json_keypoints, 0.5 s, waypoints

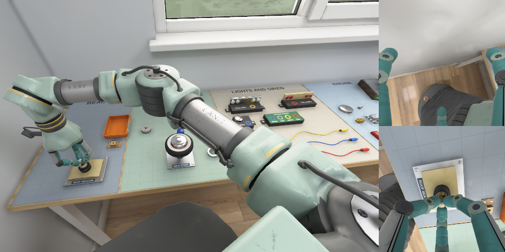R 552 67 66, 0 0 -100, 43 -90 0, 7, tips 0 -12 146, 10 6 146, -10 6 146. L 44 385 410, 52 35 -78, 85 -17 49, 142, tips 0 82 147, 71 -41 147, -71 -41 147. Base. Head -33 44. Camera 93 -44 523, 61 -39 -69, -54 -84 0
{"right": {"points": [552.2, 67.0, 185.7, 546.4, 79.3, 65.7, 558.0, 54.9, 65.7], "thumb": [0.0, -11.8, 145.8], "index": [9.8, 5.6, 146.1], "middle": [-9.9, 5.9, 145.8]}, "left": {"points": [-18.3, 343.9, 503.8, 113.2, 371.2, 449.6, -25.3, 399.4, 370.2], "thumb": [0.0, 82.0, 146.6], "index": [71.1, -41.0, 146.5], "middle": [-71.1, -41.0, 146.5]}, "base": [0.0, 0.0, 0.000], "head": [-0.575, 0.761]}

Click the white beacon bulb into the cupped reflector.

{"right": {"points": [551.5, 66.8, 177.2, 541.4, 87.7, 57.2, 561.3, 46.1, 57.2], "thumb": [0.0, 15.4, 126.6], "index": [-24.4, -13.4, 114.9], "middle": [23.2, -13.2, 115.6]}, "left": {"points": [-17.9, 343.8, 503.6, 113.6, 371.1, 449.5, -24.9, 399.6, 370.2]}, "base": [-0.1, 0.0, 0.000]}
